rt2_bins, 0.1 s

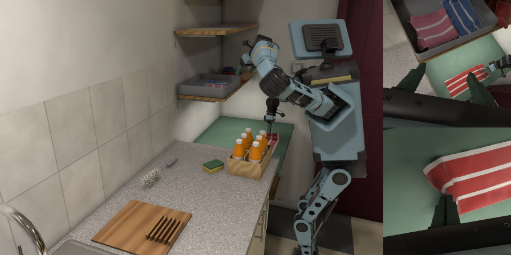R 361 -286 852, 1 22 -98, 2 98 22, 2. L 443 143 1349, 51 -39 -76, -61 -79 0, 81. Base. Camera 22 1726 1659, 40 -84 -36, -91 -42 -2

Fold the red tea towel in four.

0 128 130 131 126 127 128 255 128 128 128 128 128 128 68 128 128 128
